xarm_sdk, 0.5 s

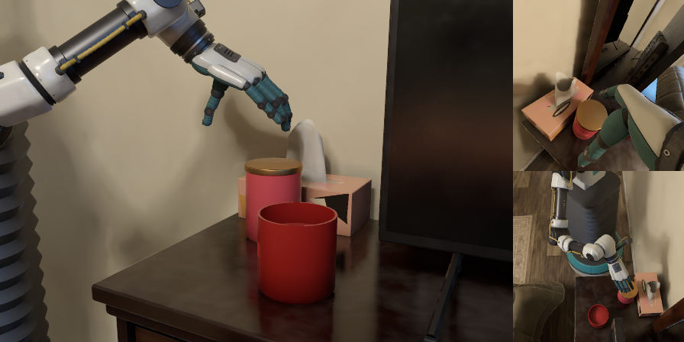R 563 -324 199, 20 24 -95, 87 -48 6, 96, tips 16 -25 118, 22 109 123, 4 112 125, -13 114 119, -30 109 99. Camera 359 -1141 308, 25 94 -22, 97 -26 0
arm.set_servo_cartesian([563.0, -323.6, 199.4, 176.4, -17.5, 62.2])
arm.set_gripper_position(850)
arm.move_thumb(15.7, -24.7, 117.6)
arm.move_index(21.8, 109.2, 122.8)
arm.move_middle(3.6, 111.8, 125.0)
arm.move_ring(-13.3, 114.4, 119.1)
arm.move_little(-30.1, 109.1, 99.2)

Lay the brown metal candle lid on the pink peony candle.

arm.set_servo_cartesian([515.6, -310.7, 214.7, 176.7, -17.5, 62.2])
arm.move_thumb(15.5, -25.3, 117.6)
arm.move_index(22.1, 111.7, 121.2)
arm.move_middle(3.6, 112.1, 124.6)
arm.move_ring(-13.6, 114.9, 118.7)
arm.move_little(-30.1, 109.4, 99.2)
